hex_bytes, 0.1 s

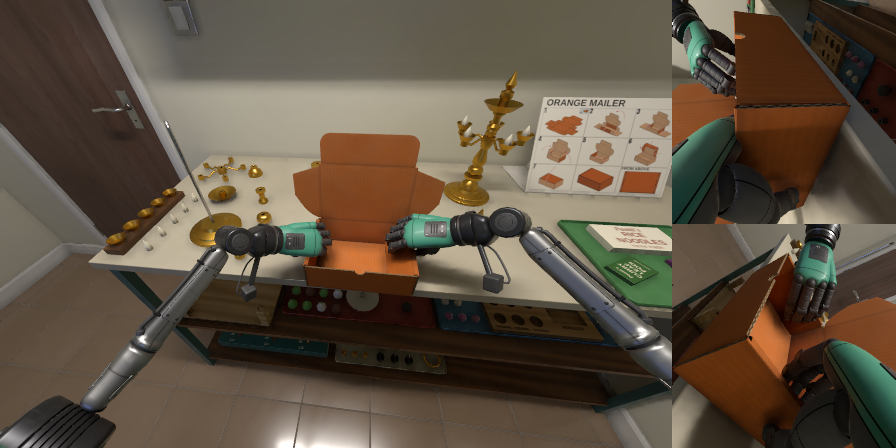R 157 422 380, -13 89 43, -97 -20 11, 35, tips 15 23 124, 21 74 125, 4 72 125, -12 68 122, -28 70 109. L -57 439 415, 17 70 70, -99 9 14, 5, tips 14 -36 124, 21 -55 124, 4 -56 125, -12 -57 121, -28 -59 109. Base. Head 7 33. Camera 1287, -1 66 75, 100 2 0

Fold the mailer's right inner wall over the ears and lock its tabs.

80F7FD8418D983979AD268008008008017EE8057FF7EE803800800800800800800800800800800800800FFF800800800800800800800800800800800800800800800800800800800800
